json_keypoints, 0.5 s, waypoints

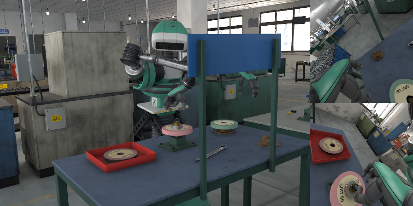R 443 -262 176, 0 -1 -100, -82 -58 0, 16, tips 17 25 106, 17 69 108, 7 44 74, -10 40 66, -21 39 60. L 502 192 218, 1 -1 -100, -100 0 -1, 78, tips 15 0 124, 24 -93 126, 6 -94 126, -10 -40 66, -21 -39 59. Base. Camera 1604 -1161 475, -82 55 -17, 56 82 -4
{"right": {"points": [443.3, -261.7, 295.7, 458.1, -251.8, 175.6, 428.5, -272.8, 175.7], "thumb": [17.2, 25.1, 106.2], "index": [17.2, 68.7, 107.9], "middle": [6.6, 44.1, 73.9], "ring": [-9.9, 40.1, 65.8], "little": [-21.4, 39.0, 59.6]}, "left": {"points": [501.3, 192.6, 337.9, 453.2, 191.7, 217.5, 551.5, 192.0, 218.4], "thumb": [15.4, -0.2, 124.5], "index": [24.0, -93.0, 125.6], "middle": [6.0, -93.8, 125.7], "ring": [-9.7, -40.3, 65.7], "little": [-21.2, -39.4, 59.3]}, "base": [0.0, 0.0, 0.000]}

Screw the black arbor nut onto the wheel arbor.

{"right": {"points": [444.1, -252.1, 250.0, 458.8, -242.2, 130.0, 429.0, -263.3, 130.1], "thumb": [17.0, 25.7, 106.1], "index": [17.2, 68.1, 108.0], "middle": [6.6, 44.1, 74.0], "ring": [-9.9, 40.1, 65.4], "little": [-20.8, 39.0, 59.7]}, "left": {"points": [501.4, 192.3, 338.0, 453.4, 191.5, 217.5, 551.5, 191.8, 218.4], "thumb": [15.5, -0.3, 124.5], "index": [24.0, -92.6, 125.5], "middle": [6.0, -94.0, 125.8], "ring": [-9.8, -40.1, 65.4], "little": [-20.9, -39.4, 59.4]}}
